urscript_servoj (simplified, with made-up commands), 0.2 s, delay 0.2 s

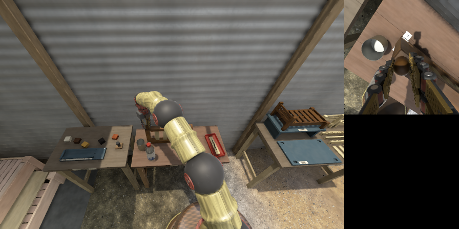R joints -21 50 18 56 0 56 166, 751 275 235, 0 1 -100, 57 -82 0, 26. Torso joints 261. Camera 60 183 1082, 67 -11 -73, -15 -99 0
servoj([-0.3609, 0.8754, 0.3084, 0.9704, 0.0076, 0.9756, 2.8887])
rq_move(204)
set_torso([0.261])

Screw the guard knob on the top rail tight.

servoj([-0.3613, 0.8954, 0.2598, 1.0076, 0.0052, 0.9661, 2.8591])
rq_move(184)
